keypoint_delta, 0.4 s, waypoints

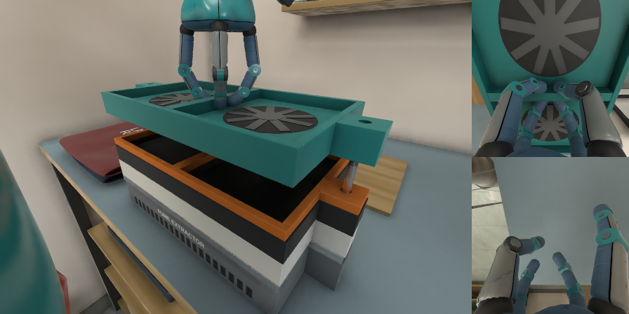R 313 19 43, 0 100 0, 100 0 10, 20, tips 0 -20 123, 75 0 122, 0 14 124, -32 0 123. L -20 59 285, -1 100 -1, 8 0 -100, 17, tips 0 16 123, 16 0 122, 0 -15 123, -15 0 122. Base. Head 47 27. Camera 248, 0 45 89, 100 0 0

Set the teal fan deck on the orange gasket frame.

R500500500496500499505500500t500500500i500500500m500500500r500500500 L499510500501500515503500485t500482489i476501485m500525485r525501484 B500500500 E499500
